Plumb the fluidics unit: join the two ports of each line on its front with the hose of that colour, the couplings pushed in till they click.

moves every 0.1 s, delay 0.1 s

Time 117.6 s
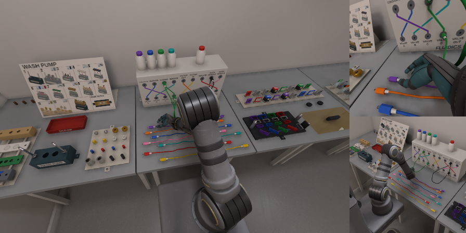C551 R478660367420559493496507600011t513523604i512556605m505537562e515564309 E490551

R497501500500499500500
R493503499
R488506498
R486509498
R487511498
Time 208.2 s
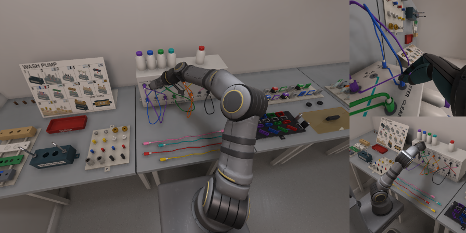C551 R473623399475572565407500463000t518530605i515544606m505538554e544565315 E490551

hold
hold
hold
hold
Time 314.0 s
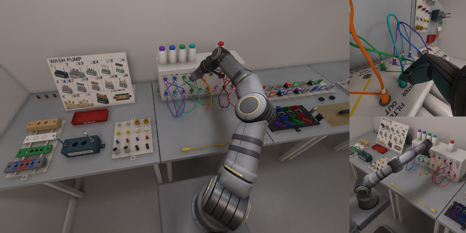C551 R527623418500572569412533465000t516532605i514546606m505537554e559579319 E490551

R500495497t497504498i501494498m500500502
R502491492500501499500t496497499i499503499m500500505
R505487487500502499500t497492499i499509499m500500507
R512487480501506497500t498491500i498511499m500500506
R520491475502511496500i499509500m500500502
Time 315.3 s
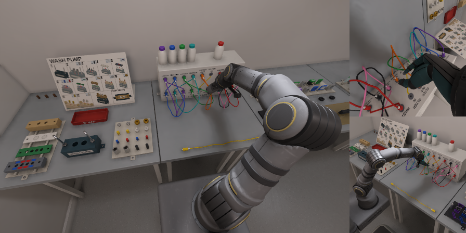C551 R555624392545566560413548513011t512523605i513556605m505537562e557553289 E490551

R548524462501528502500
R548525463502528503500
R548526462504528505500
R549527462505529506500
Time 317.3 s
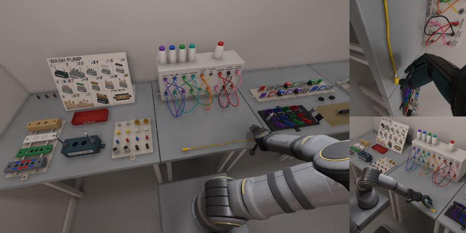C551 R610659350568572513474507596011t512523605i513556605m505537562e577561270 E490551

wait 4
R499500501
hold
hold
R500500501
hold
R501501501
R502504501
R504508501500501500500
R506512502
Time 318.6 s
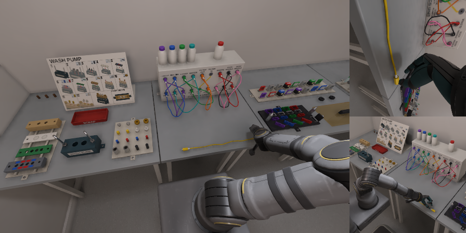C551 R610659350568572513474507596011t512523605i513556605m505537562e577561271 E490551

R506514502
R505514502
R504512501
R502508501
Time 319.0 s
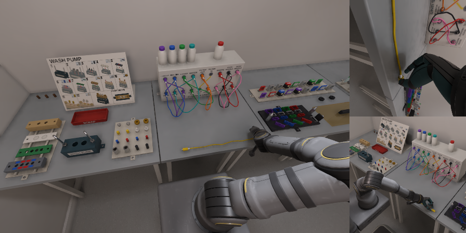C551 R612664350568572512475507596011t512523605i513556605m505537562e581565272 E490551

hold
hold
hold
Rt500506500i500497501
hold
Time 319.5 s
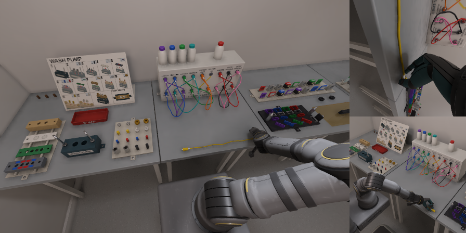C551 R612666351568572513474507596011t512523605i513555605m505537562e583566272 E490551

Rt500506500i500496501
R501502500t500506500i501493500
Rt500506500i501492500
Rt500506500i501491499
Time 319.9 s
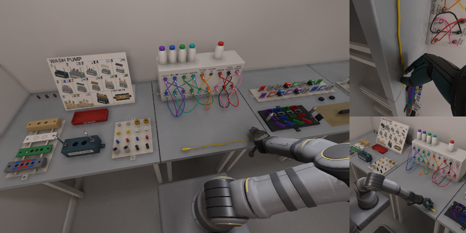C551 R612665351568572513474507596003t512529605i513553606m505537562e583566272 E490551

Rt500506499i501490498
Ri502490497
Rt501507497i502488496m500500497
Rt501509497i502487496
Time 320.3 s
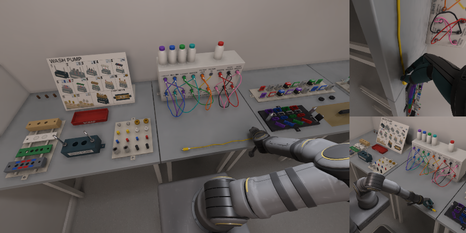C551 R612665351568572513474507596000t512533605i513549607m505537562e583566272 E490551

hold
Rm500500497
hold
hold
R500500499m500500497
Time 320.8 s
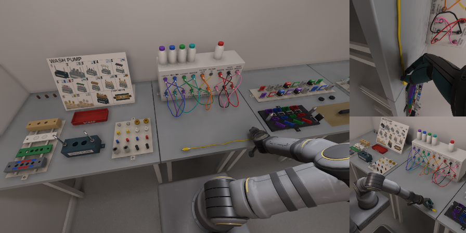C551 R612665351568572513474507596000t513533605i513548607m505537558e583566272 E490551

R499496499
R497491501499499500500
R494484503498497500500t501508498i502489497m500500498
R490480506495493499500t500506498i501491497m500501500
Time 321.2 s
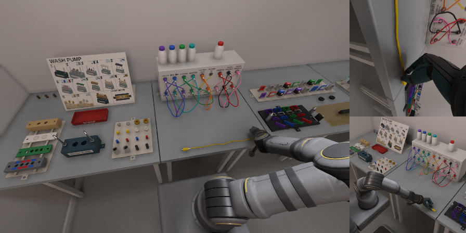C551 R612664351568572513474507596000t513533605i513548607m505537555e581565272 E490551

R488478509493489498500m500500501
R485478512490485497500t500508498m500500502
R484479514489483496500i501493498
R483480516488482495500
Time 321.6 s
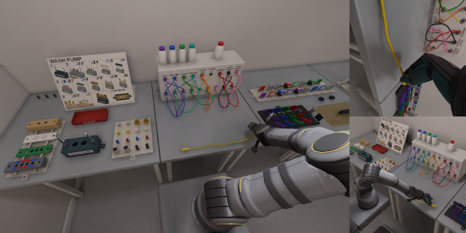C551 R608656354568572516461517591000t512530606i514544606m505537556e574559274 E490551

R483480516489481495500
R483480516489481494500
R483479516490481494500
R482479517491480494500
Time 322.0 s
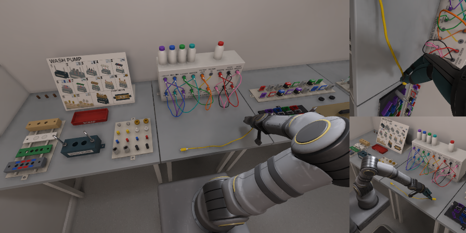C551 R602649359568570522444531577000t512530606i514545606m505537556e566554277 E490551

R481478517492479494500
R481478517493479494500
R481477517494478495500
R481477518496478495500e498499499
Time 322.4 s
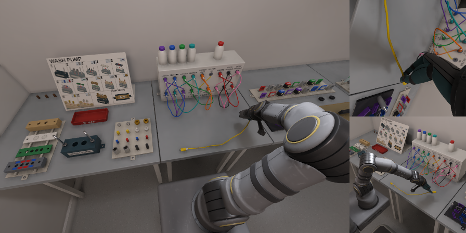C551 R595642365567567532430542558000t512530606i514545606m505537556e561552278 E490551

R481478518496478496500
R480479519497478496500
R479481520498478497500
R478484521499477499500
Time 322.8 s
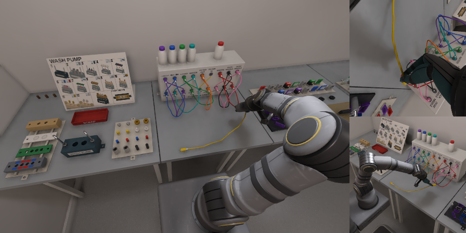C551 R588634372560565546420548535000t512530606i514545606m505537556e561551278 E490551

R478487522500477501500
R477489523500477502500
R477490524500478503500
R476490524499478505500
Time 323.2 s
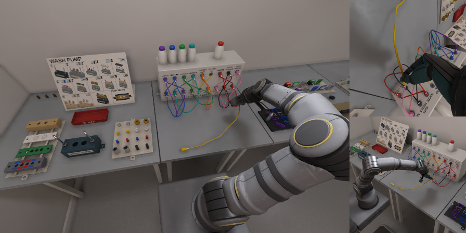C551 R579629380545566560413548512000t512530606i514545606m505537556e566554279 E490551

R477491524499478506500
R478491524499478507500
R478491524499478507500
R478492525498480507500
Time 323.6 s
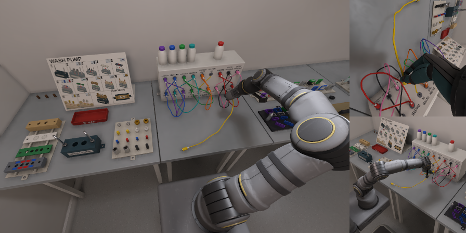C551 R571626388523569568410542488000t512530606i514545606m505537556e574561285 E490551

R479495528498482507500
R481500534498486505500
R482505539499490504500
R483513540499494502500
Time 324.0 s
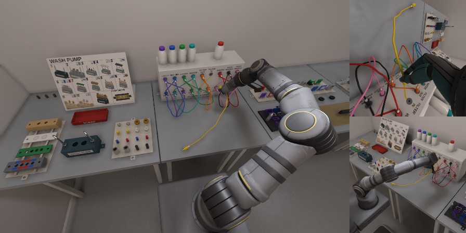C551 R563625398503572569412535468000t512530606i514545606m505537556e577570297 E490551

R485520538
R486526532
R486530525t501510497i501492497m500500501
R485532516t501511497i501491497
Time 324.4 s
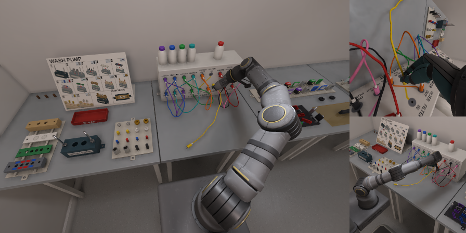C551 R557632410499573569413533464000t512530606i514545606m505537556e573581311 E490551

R483532510t501510497i501492497
R480529505
R478526503
R478522502
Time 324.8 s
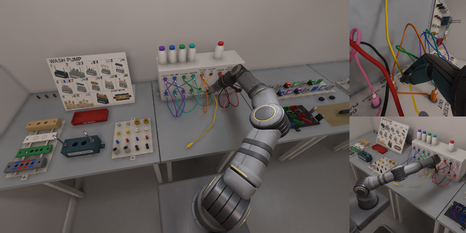C551 R551643414500573569413533465000t512530606i514544606m505537557e572586316 E490551

R480518503
R485512504
R489507505
R493504504
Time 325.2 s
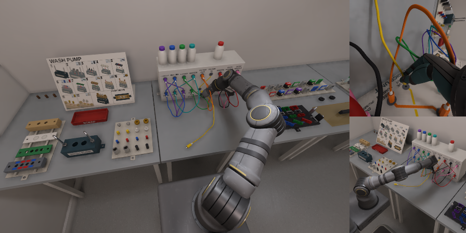C551 R545649415500573569413533465000t512530606i514544606m505537557e570588318 E490551

R497502503
hold
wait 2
R500498502
R500497503
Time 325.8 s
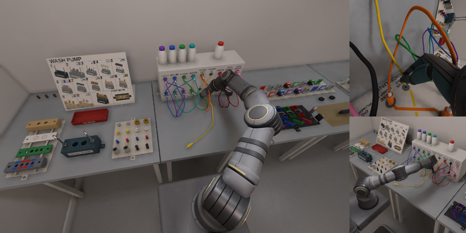C551 R544650416500572569413533465000t512530606i514544606m505537557e569589319 E490551

R500497505
R500498505
R499499505
R499499505
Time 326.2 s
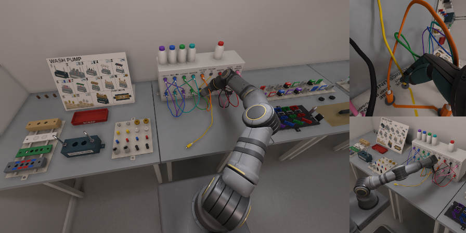C551 R544649417500573569413533464000t512530606i514544606m505537557e568590320 E490551

R499500505
R499500505
hold
R499500503
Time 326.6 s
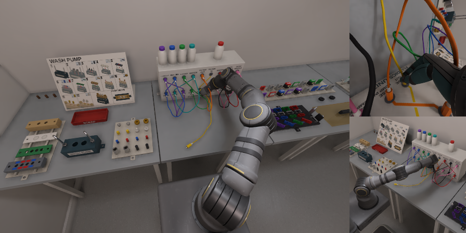C551 R544649419500573569413533465000t512529606i514544606m505537557e567591321 E490551

Ri501493498
Rt500513497i501492498m500500499
Rt501513496
Rt501514496i502491497m500500498
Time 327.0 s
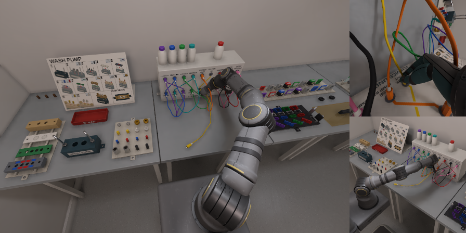C551 R544649419500573569413533465000t513529606i514544606m505537557e566591322 E490551

R497500502m500500498
R495501502
R493501502
R492501502
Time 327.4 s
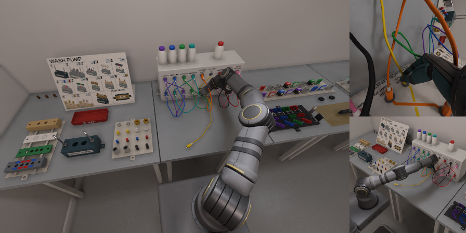C551 R543649420500573569413533465000t513530606i515545606m505537555e566591322 E490551

R492501502
R492502503
R492502503
R492502504
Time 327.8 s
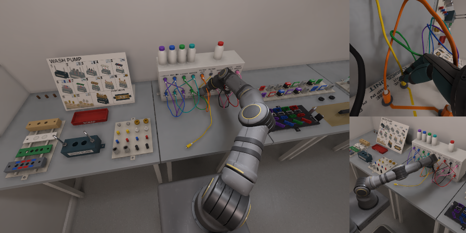C551 R541649419500573569413533465000t516531606i515545606m505537555e566591322 E490551

R494501505501500500500
R496501507
R497500508
R497500508
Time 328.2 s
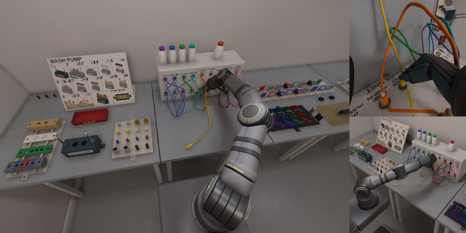C551 R540650420500572569413533465000t519532606i515545606m505537555e565591322 E490551

hold
hold
hold
hold
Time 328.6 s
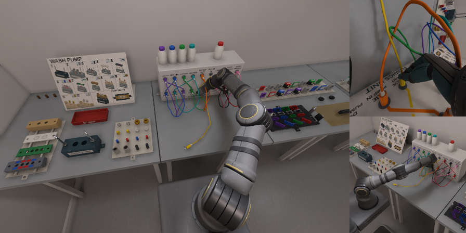C551 R539650421500573569413533465000t521533605i515545606m505537555e564592323 E490551

hold
R499499507
R499497508
R499497511
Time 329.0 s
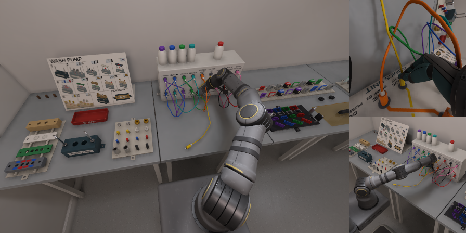C551 R540650421500573569413533465000t521533605i515545606m505537555e564592323 E490551

R499498513
R499500513
R498500512
R498502509
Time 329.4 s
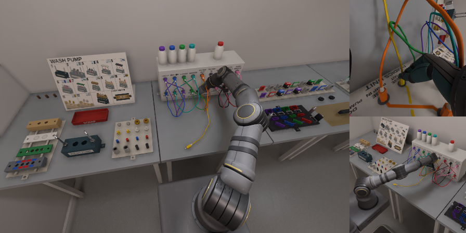C551 R540649422500573568413533465000t521534605i515546606m505537555e563593325 E490551

R497503505
R497505501
R497506497
R497506497
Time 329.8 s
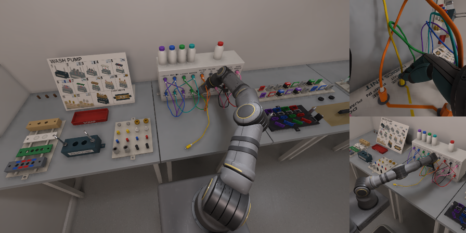C551 R540649422500573569413534465000t520533605i515546606m505537555e563593324 E490551

R498504498
hold
hold
hold
R498500499t495510496i500492497
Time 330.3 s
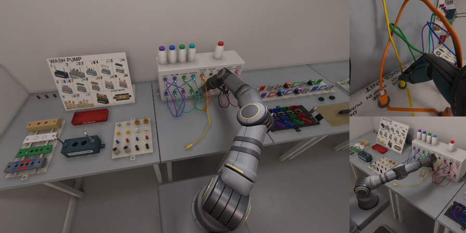C551 R539650420500572569412534465000t518531606i515544606m505537555e565591322 E490551

R498497497t495503498i500500499m500500503
R500492493t495495499i499509500m500500505
R503487490t495493499i499512500m500500505
R512483488t497492499m500500505
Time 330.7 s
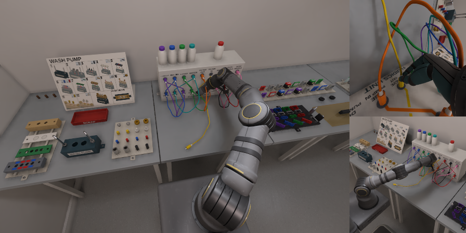C551 R539648419500572569413534465000t514529605i514547605m505537558e566590321 E490551

R521480488t499495500i499506500m500500502
R530476488m500500502
R535473488
R535466488
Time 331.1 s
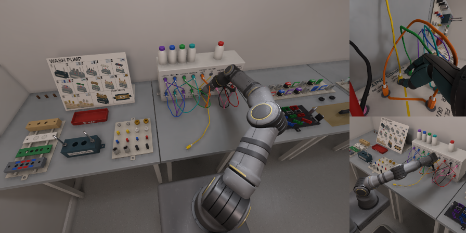C551 R547641415500572569413534465011t513523605i513556606m505537562e569585317 E490551

R531462485
R524462479499501500500
R517466474497502500500
R509475471495506499500
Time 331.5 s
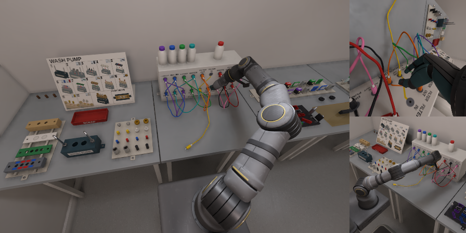C551 R557629409500572569412533466011t513523605i513556606m505537562e573580311 E490551

R501484471492509499500
R495494474489513498500
R490500476487516499500
R487503479486517499500
